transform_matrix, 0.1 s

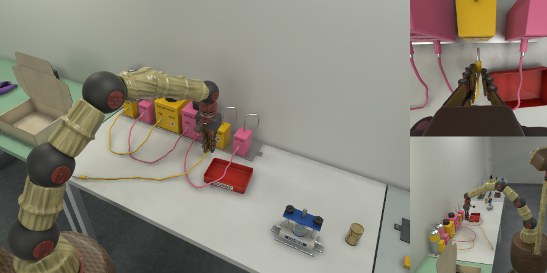R 707 -185 68, 8 0 -100, 3 -100 0, 12. Base. Camera -202 -669 954, 68 38 -63, 48 -88 0
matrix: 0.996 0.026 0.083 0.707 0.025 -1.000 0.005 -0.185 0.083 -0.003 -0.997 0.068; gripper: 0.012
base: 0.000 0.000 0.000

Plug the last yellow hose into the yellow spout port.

matrix: 0.996 0.027 0.083 0.718 0.027 -1.000 0.002 -0.185 0.083 0.000 -0.997 0.068; gripper: 0.000
